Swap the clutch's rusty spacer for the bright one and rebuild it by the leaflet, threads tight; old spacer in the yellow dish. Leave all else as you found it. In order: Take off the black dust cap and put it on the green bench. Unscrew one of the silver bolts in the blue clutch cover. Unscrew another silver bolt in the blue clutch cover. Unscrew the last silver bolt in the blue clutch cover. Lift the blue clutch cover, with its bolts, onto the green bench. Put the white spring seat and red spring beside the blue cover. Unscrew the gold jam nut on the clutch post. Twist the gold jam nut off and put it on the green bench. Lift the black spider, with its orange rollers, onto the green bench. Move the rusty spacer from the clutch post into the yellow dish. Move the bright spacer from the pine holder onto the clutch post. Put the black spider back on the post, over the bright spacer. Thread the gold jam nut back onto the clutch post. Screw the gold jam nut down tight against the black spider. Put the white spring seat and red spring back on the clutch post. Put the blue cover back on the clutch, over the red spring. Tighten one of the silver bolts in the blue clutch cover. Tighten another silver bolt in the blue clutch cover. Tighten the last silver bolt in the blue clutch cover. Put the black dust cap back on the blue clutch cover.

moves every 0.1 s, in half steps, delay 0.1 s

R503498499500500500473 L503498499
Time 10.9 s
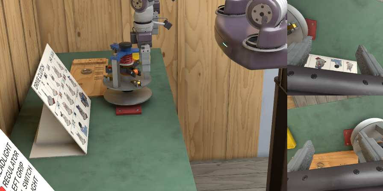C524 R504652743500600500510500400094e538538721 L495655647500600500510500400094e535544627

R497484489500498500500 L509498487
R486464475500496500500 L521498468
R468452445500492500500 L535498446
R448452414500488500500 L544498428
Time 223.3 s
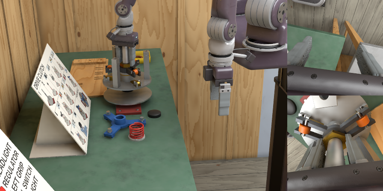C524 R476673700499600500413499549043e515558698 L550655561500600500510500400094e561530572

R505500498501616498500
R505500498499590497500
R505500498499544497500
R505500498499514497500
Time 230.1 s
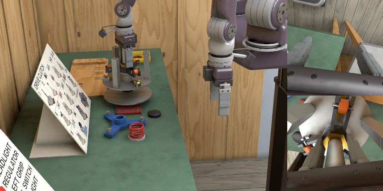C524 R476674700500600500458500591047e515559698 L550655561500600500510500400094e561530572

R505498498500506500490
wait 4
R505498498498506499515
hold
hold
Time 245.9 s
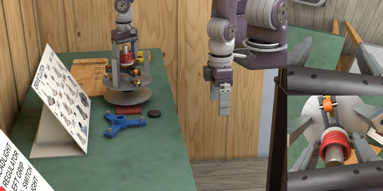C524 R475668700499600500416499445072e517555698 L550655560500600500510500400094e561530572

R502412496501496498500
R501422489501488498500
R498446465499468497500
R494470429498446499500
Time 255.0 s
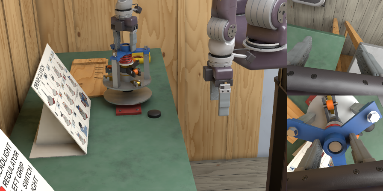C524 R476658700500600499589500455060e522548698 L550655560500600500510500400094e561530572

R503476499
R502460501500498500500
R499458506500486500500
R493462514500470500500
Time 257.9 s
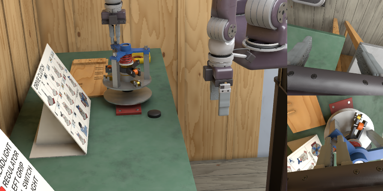C524 R465656717500600500599500487012e517553707 L550655561500600500510500400094e561530572

R504498500501612498500
R504498500501612498500
R505498498501612498500
R505498498501614498500
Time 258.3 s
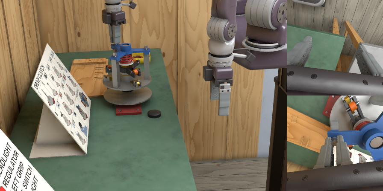C524 R465656717500600500557500418012e517553707 L550655561500600500510500400094e561530572

R505498498500614500500
R504498497500614500500
R504500497501614498500
R504500497500614500500
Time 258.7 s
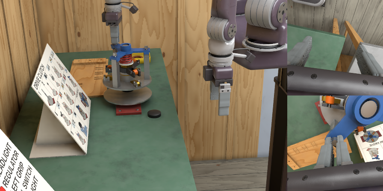C524 R465656717500600500466500406012e517553707 L550655561500600500510500400094e561530572

R505500496500614500500
R505500496498614499500
R505500496498612499500
R503500495500614500500
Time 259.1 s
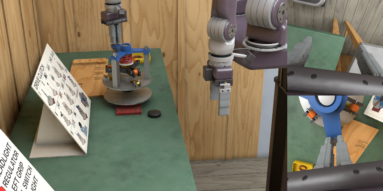C524 R465656717500600500407500462012e517553707 L550655561500600500510500400094e561530572

R503500495500614500500
R502500496500614500500
R504500497500614500500
R504500497500614500500
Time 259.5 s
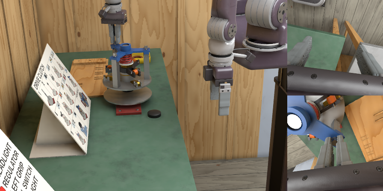C524 R465656717500600500406499535012e517553707 L550655561500600500510500400094e561530572

R502500496500614500500
R502498496501614498500
R502498496501606498500
R502498496500566500500
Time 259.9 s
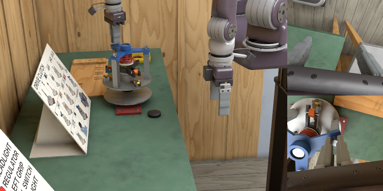C524 R465656717500600500464500593012e517554707 L550655561500600500510500400094e561530572

hold
R503498499500504500500
hold
hold
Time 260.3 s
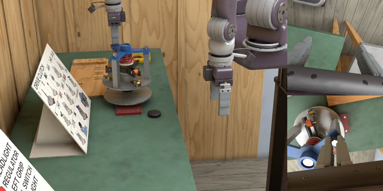C524 R465656717500600500493500600012e517553707 L550655561500600500510500400094e561530572

R503498499500498500511
hold
hold
hold
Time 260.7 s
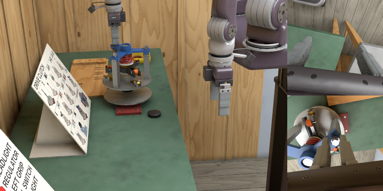C524 R465656717500600500492500600023e517554707 L550655561500600500510500400094e561530572

R500498500500492500500
R500498500500452500500
R503498499499408502500
R503498499497388501500
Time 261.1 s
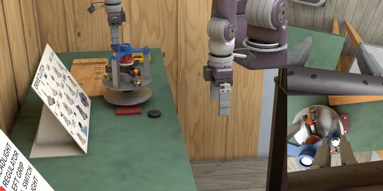C524 R465656717500600500478500597023e517554707 L550655561500600500510500400094e561530572

R502498501498384499500
R502500501500382500500
R502500501499382502500
R503498499497382501500
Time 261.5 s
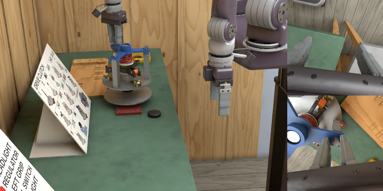C524 R465656717500600500412500548023e517554707 L550655561500600500510500400094e561530572

R503498499500382500500
R502498501500382500500
R502498501500382500500
R502498501498384499500
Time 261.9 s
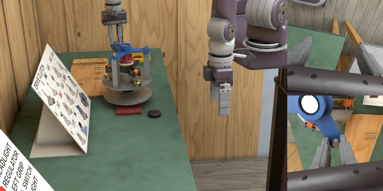C524 R465656717500600500412500453023e517554707 L550655561500600500510500400094e561530572

R503498499498384499500
R502498501499382502500
R502498501499382502500
R504498500500382500500
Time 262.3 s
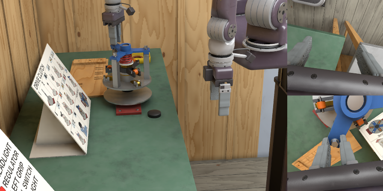C524 R465656717500600500469500405023e517554707 L550655561500600500510500400094e561530572

R503498499500382500500
R502498501500384500500
R502498501500384500500
R502498501500382500500
